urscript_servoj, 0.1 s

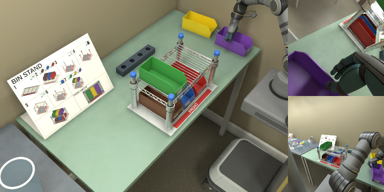R joints 25 40 -8 83 28 74 -135, 452 -174 82, 1 -19 -98, -2 98 -19, 16, tips 13 25 104, 17 54 105, 3 53 105. Torso joints 580. Base. Camera -101 1189 1146, 44 -50 -74, -75 -66 1
servoj([0.4387, 0.7012, -0.1366, 1.4558, 0.4865, 1.2850, -2.3630])
rq_move(205)
set_thumb([0.013, 0.025, 0.104])
set_index([0.017, 0.054, 0.105])
set_middle([0.003, 0.053, 0.105])
set_torso([0.580])
set_base([0.000, 0.000, 0.0000])

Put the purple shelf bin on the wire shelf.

servoj([0.4431, 0.7341, -0.1297, 1.4645, 0.4926, 1.2450, -2.3805])
rq_move(204)
set_thumb([0.013, 0.024, 0.104])
set_middle([0.003, 0.053, 0.104])
set_base([0.000, 0.000, 0.0001])
